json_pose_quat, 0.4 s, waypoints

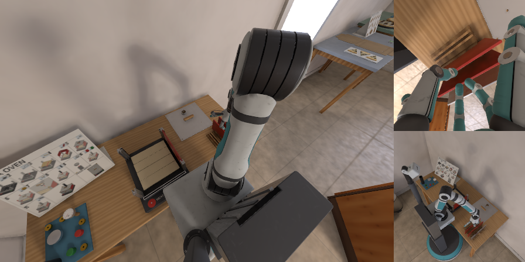R 314 -269 177, 0 0 -100, 3 -100 0, 24, tips 0 -20 147, 113 -36 129, 12 16 146, -11 16 147, -110 -35 132. Base. Camera 1 148 845, 48 -30 -83, -53 -85 0
{"arm": {"position": [0.314, -0.269, 0.177], "rotation": [0.002, -1.000, -0.013, -0.002], "gripper": 0.024, "thumb": [0.000, -0.020, 0.147], "index": [0.113, -0.036, 0.129], "middle": [0.012, 0.016, 0.146], "ring": [-0.011, 0.016, 0.147], "little": [-0.110, -0.035, 0.132]}, "base": [0.000, 0.000, 0.000]}

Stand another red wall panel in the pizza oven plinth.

{"arm": {"position": [0.314, -0.270, 0.128], "gripper": 0.023, "thumb": [0.000, -0.019, 0.147], "middle": [0.011, 0.016, 0.147], "ring": [-0.011, 0.016, 0.146], "little": [-0.114, -0.036, 0.128]}}
